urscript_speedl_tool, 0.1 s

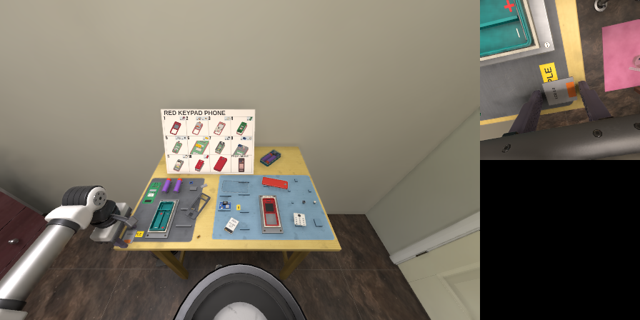R -390 572 229, 0 100 0, 2 0 -100, 54. Base. Head 0 43. Camera 585, 0 68 73, 100 0 0

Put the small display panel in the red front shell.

speedl(in_tool([0.000, 0.000, 0.000, 0.00, 0.00, 0.00]), a=5)
rq_move(159)
set_base([0.000, 0.000, 0.00])
set_head([0.00, 0.00])
